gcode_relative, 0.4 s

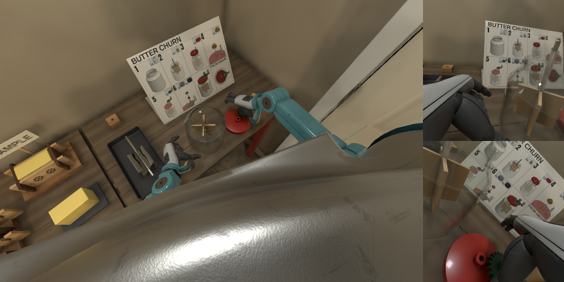R 435 -289 69, 0 0 -100, 94 33 0, 96, tips 15 -36 107, 21 130 107, 4 130 108. L 365 -31 92, 32 -67 -67, -90 -44 0, 72, tips 15 12 123, 15 -105 123, 6 -43 74. Base. Camera 80 -22 735, 39 -15 -91, -36 -93 0

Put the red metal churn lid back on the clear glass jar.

T1 G91 G1 X-1.9 Y-1.0 Z-16.0 A0.0 B0.0 C-1.0 S96.0
